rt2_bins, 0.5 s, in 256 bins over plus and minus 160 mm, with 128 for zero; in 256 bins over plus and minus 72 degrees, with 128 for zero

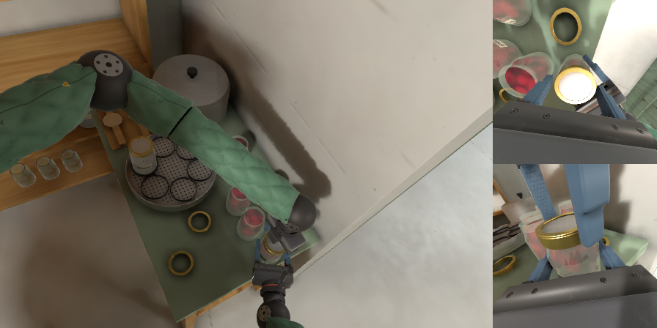R 761 -183 881, 82 55 -16, 56 -83 0, 76. L 754 -187 941, 0 0 -100, -37 -93 0, 82. Base. Camera 374 -191 1811, 51 22 -83, 61 -78 16

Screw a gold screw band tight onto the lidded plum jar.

0 128 128 128 128 128 128 101 128 128 128 128 128 229 65 128 128 128
